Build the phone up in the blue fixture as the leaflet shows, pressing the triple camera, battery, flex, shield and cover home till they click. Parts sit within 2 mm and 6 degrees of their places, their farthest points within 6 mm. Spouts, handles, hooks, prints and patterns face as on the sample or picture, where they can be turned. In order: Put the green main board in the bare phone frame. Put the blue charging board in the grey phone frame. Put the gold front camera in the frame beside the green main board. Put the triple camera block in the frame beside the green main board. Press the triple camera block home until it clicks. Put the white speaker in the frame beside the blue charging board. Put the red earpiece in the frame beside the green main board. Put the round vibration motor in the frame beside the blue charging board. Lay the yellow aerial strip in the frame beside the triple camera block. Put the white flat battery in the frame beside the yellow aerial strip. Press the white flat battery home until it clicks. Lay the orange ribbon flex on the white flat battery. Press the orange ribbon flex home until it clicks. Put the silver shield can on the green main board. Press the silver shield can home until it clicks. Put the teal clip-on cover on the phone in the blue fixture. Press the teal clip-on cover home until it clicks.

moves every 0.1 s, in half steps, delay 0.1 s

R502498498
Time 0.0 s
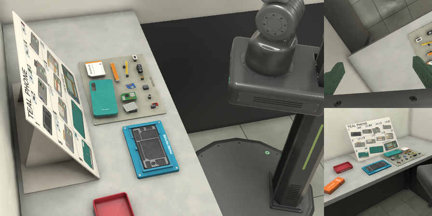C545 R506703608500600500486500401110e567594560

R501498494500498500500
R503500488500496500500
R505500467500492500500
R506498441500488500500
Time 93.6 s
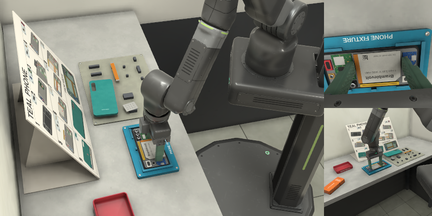C545 R510764469500600500528500404076e546622485

R500498502
R500492502
R500488502
R502488502
hold
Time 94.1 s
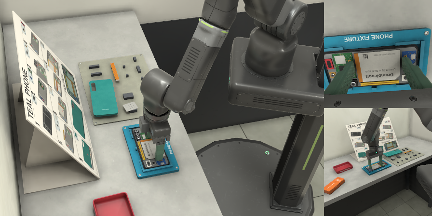C545 R510763470500600500528500404076e547621486

hold
hold
R500498500500500500460
R500498502500500500460
R500498502500500500460
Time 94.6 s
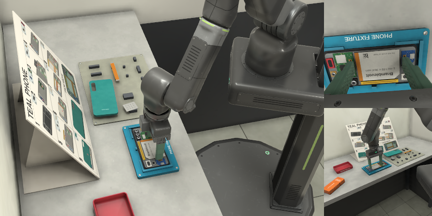C545 R510762469500600500528500404076e547620486

hold
R502498502500500500460
R502498502500500500462
hold
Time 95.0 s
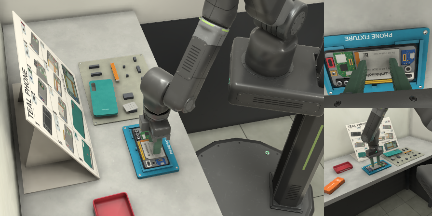C545 R510762469500600500528500404036e547620486

hold
hold
hold
hold
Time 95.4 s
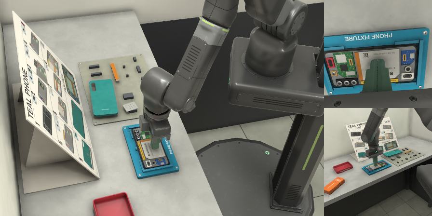C545 R510762469500600500528500404000e547620486

hold
R498502500
R492506499
R492512499
R496514500
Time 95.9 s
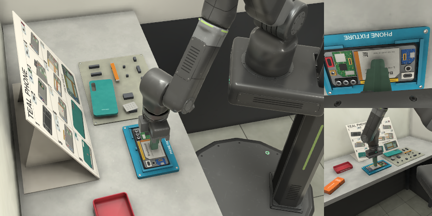C545 R509763469500600500528500404000e546622486

R500516502
R500522502
R500528502
R500534502
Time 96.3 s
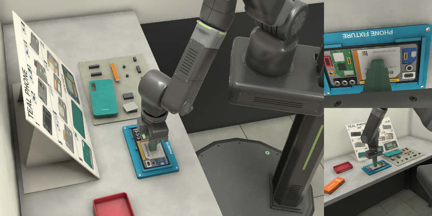C545 R509764469500600500528500404000e545622485

R500536502
hold
R500532502
R500522502
R500512502
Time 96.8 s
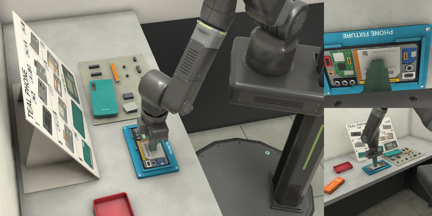C545 R509764469500600500528500404000e545622485

R500506502
R500502502
hold
hold
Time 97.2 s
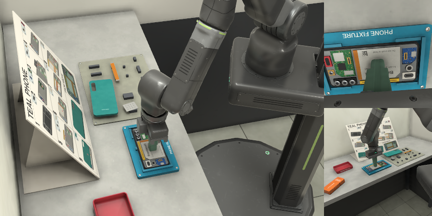C545 R509764469500600500528500404000e546622486

R502492502500500500518
R500480504500498500500
R499470508500492500500
R496468517500484500500
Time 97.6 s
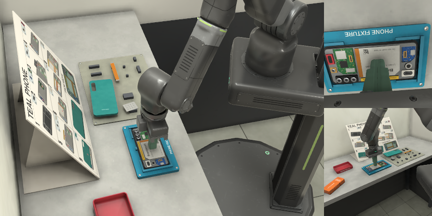C545 R508760470500600500531500405018e547619488

R490478535500474500500
R481492552500466500500
R475498565500464500500
R473500569500466500500
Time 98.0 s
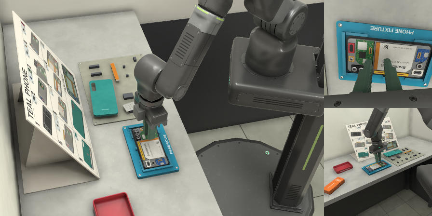C545 R505758478500600500549500413018e546617493

R473500571500466500500
R473498573500464500500
R473498573500464500500
R473500571500466502500
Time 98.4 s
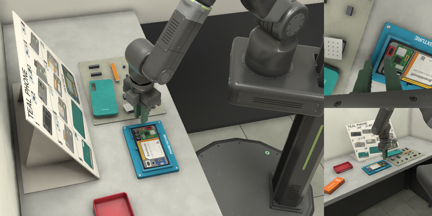C545 R498758496501600500573499431018e538616503

R473500571500466502500
R475498571500464500500
R475498571500464500500
R473498571500464502500
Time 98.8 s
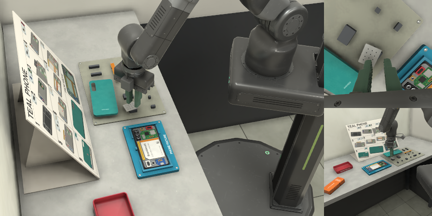C545 R492758511500600499588499453018e533616513

R473500573500464502500
R473500571502464500500
R473498571502466500500
R475498571500466500500
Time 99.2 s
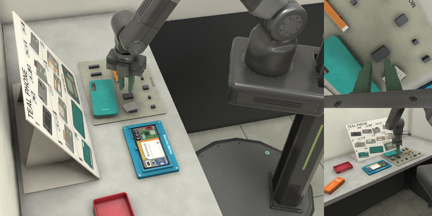C545 R486758527500600500598500479018e528617523

R475500571500464500500
R473500571500464502500
R475498569500466502500
R477498567500466502500
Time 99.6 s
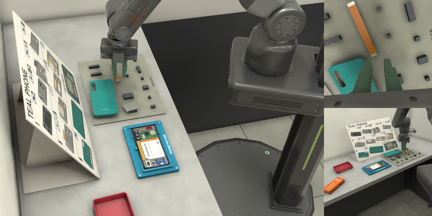C545 R480758542500600499600500505018e524618533

R481500554500466500500
R486500540502470500500
R494506521502480500500
R499512506500490500500
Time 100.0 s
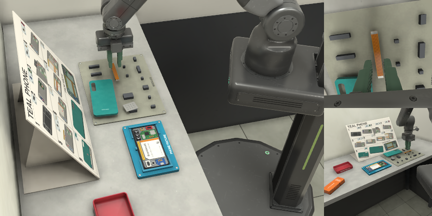C545 R476758551500600500597500526018e522620538

R500510500
R500506500
hold
hold
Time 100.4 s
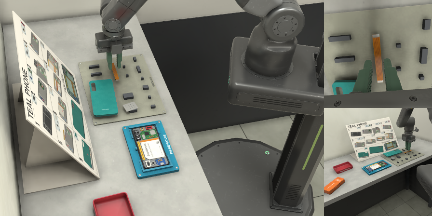C545 R476760551500600500596500528018e520621538

hold
hold
hold
R504498500
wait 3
R502504500
R502510498
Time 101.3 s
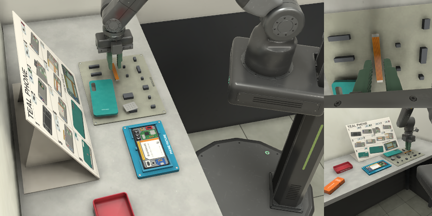C545 R476760551500600500596500528018e520621538

R502514498500500502500
R502514500
R502512500
R502508500
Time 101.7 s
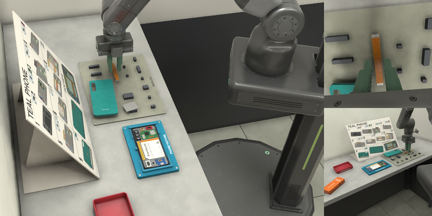C545 R476763551500600500596500528018e519623538

R502504500
R502502502
hold
hold
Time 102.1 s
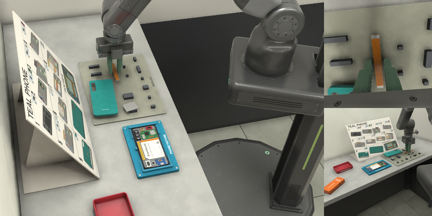C545 R476765551500600500596500528018e518624538

hold
R502500500500500500497
hold
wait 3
R502498500500500500497
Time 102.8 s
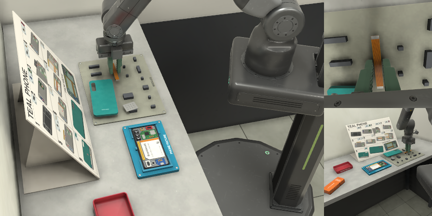C545 R476765551500600500596500528015e518624538

hold
R500498500500500500497
hold
hold
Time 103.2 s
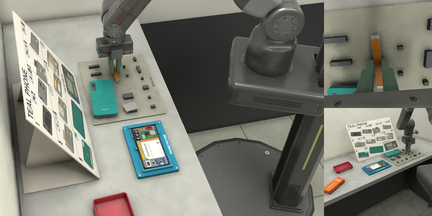C545 R476765551500600500596500528012e518624538

hold
hold
R502488500
R504478500
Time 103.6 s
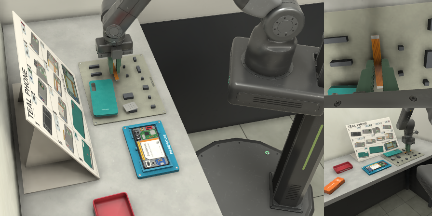C545 R476764551500600500596500528012e518624538

R505466493
R508462483
R520474458
R531488434
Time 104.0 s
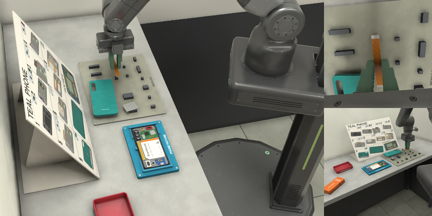C545 R478758548500600500596500528012e522620537

R538496416
R543498407
R544500403
R544498401
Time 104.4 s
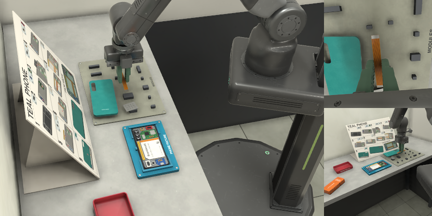C545 R487757526500600500596500528012e529616522

R544498401
R544498403
R544498403
R544498403
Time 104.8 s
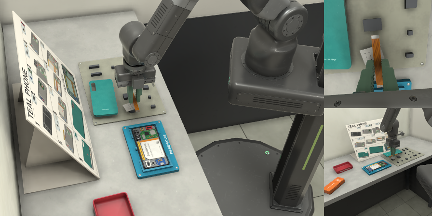C545 R496757504500600500596500528012e537615508

R544500403
R542500403
R542498405
R541498409
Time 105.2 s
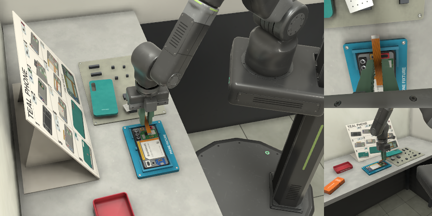C545 R506757482500600500596500528012e545615496

R535502428
R525508447
R513516471
R507522489
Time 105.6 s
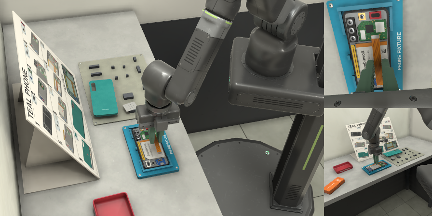C545 R511758470500600500596500528012e549617489

R502518500
R500510502
hold
hold
